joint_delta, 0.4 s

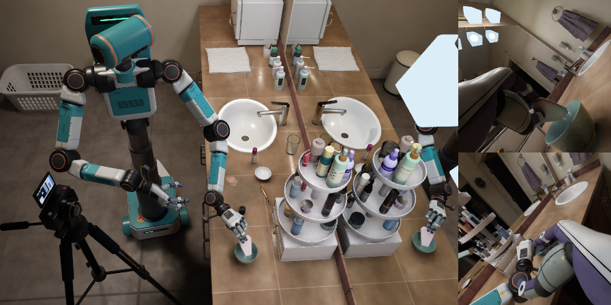R joints 40 23 -64 98 -135 21 -99, 483 166 263, -17 94 -29, 99 16 -4, 63, tips 15 8 122, 21 87 123, 4 87 123, -12 87 119, -27 88 105. L joints 32 34 -54 59 -62 -49 112, 660 391 106, 66 46 -60, -63 -11 -77, 9, tips 15 -35 122, 24 -60 122, 6 -59 123, -8 -28 64, -17 -31 56. Torso joints 533. Camera 1402 98 1602, -63 18 -76, 22 97 4

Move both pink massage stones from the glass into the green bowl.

R500500500500500500500501t500499500i500500500m500500500r500500500l500500500 L515473500448525535480491t501483493i499505499m499509495r500500499l500500501
